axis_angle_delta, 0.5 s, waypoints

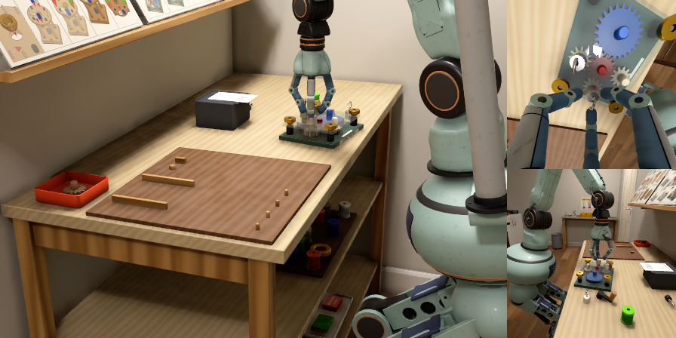R 315 -202 83, -1 0 -100, -95 30 0, 32, tips 0 -24 146, 21 12 146, -21 12 146. Base. Camera -100 1387 554, 32 -88 -36, -94 -33 -1

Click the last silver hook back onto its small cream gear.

position: -1.6 -7.4 3.2; rotation: -0.06 -0.17 -0.98 0.5; gripper: 3.6; thumb: 0.0 -0.2 0.1; index: 0.2 0.1 0.0; middle: -0.1 0.1 0.0
base: 0.0 0.0 0.0
